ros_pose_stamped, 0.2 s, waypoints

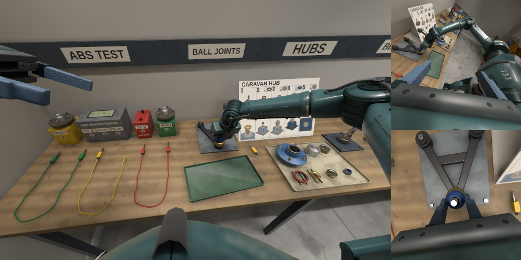R 566 -182 70, 32 3 -95, 9 -100 0, 40. L 352 174 438, -5 -91 -40, -95 -8 29, 110. Base. Camera 111 -10 540, 74 -9 -66, -12 -99 0
right_pose: {position: {x: 0.5664, y: -0.1823, z: 0.0703}, orientation: {x: -0.985, y: -0.046, z: -0.165, w: 0.009}}
right_gripper: {position: 0.0398}
left_pose: {position: {x: 0.3520, y: 0.1737, z: 0.4378}, orientation: {x: 0.667, y: -0.506, z: 0.306, w: 0.452}}
left_gripper: {position: 0.1100}
base: {forward: 0.0000, left: 0.0000, turn_left: 0.000}

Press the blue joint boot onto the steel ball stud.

right_pose: {position: {x: 0.5666, y: -0.1818, z: 0.0713}, orientation: {x: -0.986, y: -0.046, z: -0.158, w: 0.011}}
right_gripper: {position: 0.0266}
left_pose: {position: {x: 0.3539, y: 0.1737, z: 0.4381}, orientation: {x: 0.668, y: -0.506, z: 0.305, w: 0.453}}
base: {forward: -0.0001, left: 0.0000, turn_left: 0.000}
